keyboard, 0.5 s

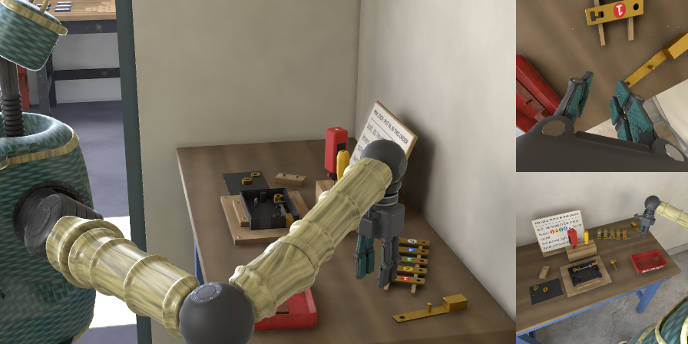R 232 765 1438, -1 100 1, 75 1 -66, 40. Base. Camera 852, 0 36 93, 100 0 0

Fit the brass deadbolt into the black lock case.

> d106 f5 s8 e25
